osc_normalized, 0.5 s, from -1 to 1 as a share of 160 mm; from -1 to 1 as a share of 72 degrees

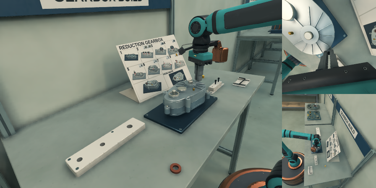R 475 -82 101, 0 0 -100, 86 -51 0, 8. Camera 181 633 382, 62 -66 -42, -75 -65 -8

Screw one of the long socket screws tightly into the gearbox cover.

[0.000, 0.000, 0.006, 0.001, 0.002, -0.361, 0.99]
